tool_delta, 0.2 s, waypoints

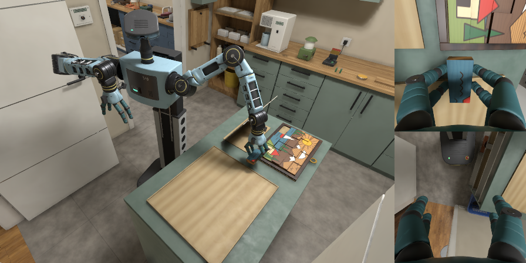R -363 617 814, 0 100 0, 89 0 -46, 112, tips 19 -66 131, 19 66 131, -19 66 131, -19 -66 131. L 330 843 787, 13 98 -12, 74 -18 -65, 39, tips 19 27 131, 19 -28 131, -19 -28 131, -19 27 131. Base. Camera 1787, 1 66 75, 100 -2 0

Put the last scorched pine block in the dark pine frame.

R499500500 L499500500500500500485t500491498i500515496m500515496r500485496 B495501500
